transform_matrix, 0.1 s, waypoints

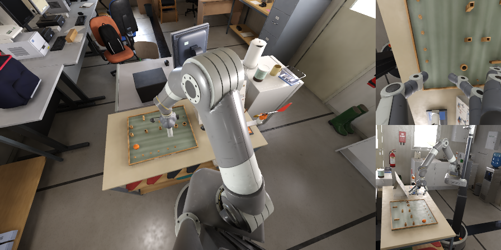R 393 396 185, 0 0 -100, 92 38 0, 47, tips 0 -37 176, 30 119 162, 0 34 178, -30 125 157. Base. Camera 7 175 924, 52 14 -85, 25 -97 0
matrix: -0.381 0.924 0.004 0.393 0.924 0.381 0.003 0.396 0.001 0.005 -1.000 0.185; gripper: 0.047; thumb: 0.000 -0.037 0.176; index: 0.030 0.119 0.162; middle: 0.000 0.034 0.178; ring: -0.030 0.125 0.157
base: 0.000 0.000 0.000

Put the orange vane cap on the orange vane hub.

matrix: -0.255 0.967 0.008 0.362 0.967 0.255 0.005 0.460 0.003 0.009 -1.000 0.159; thumb: 0.000 -0.036 0.176; index: 0.030 0.124 0.157
